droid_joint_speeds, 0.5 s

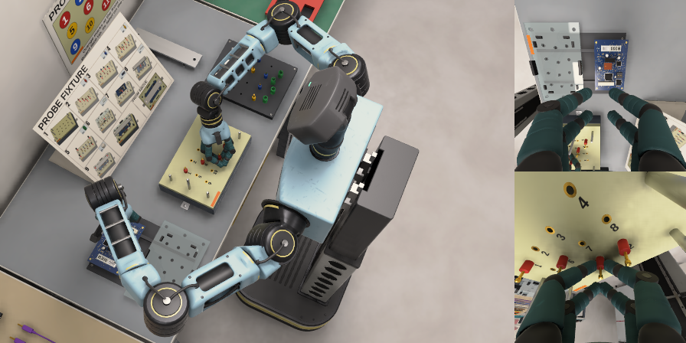R joints 69 36 -89 109 -83 71 24, 325 -10 67, -35 36 -87, -71 -70 0, 6, tips 18 -11 129, 19 11 130, -19 5 131, -19 -6 131. L joints 117 63 -119 106 -80 83 38, 461 300 179, 0 0 -100, 100 -2 0, 22, tips 19 19 131, 19 -19 131, -19 -19 131, -19 19 131. Torso joints 768. Base. Camera 11 568 1672, 12 -34 -93, -91 -42 4

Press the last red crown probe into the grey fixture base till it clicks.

[0.03, 0.01, 0.02, 0.04, 0.03, 0.03, 0.03, 0.85, 0.001, -0.012, 0.001, 0.000, 0.010, 0.001, 0.000, 0.024, 0.001, 0.000, -0.024, 0.001, 0.00, 0.01, 0.00, 0.02, 0.00, 0.00, 0.01, 0.80, 0.000, 0.000, 0.000, 0.000, 0.000, 0.000, 0.000, 0.000, 0.000, 0.000, 0.000, 0.000, 0.001, 0.000, 0.000, 0.000]
